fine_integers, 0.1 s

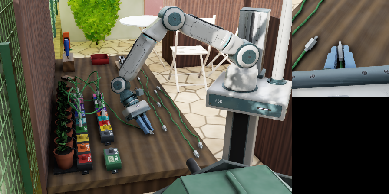R 475 -280 17, 20 68 -71, 96 -27 0, 15. Base. Camera 1598 255 699, -83 -40 -39, -44 90 0
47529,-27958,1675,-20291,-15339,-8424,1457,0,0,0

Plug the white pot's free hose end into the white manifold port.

47265,-28336,4726,-20347,-15796,-7898,0,-1,-5,0
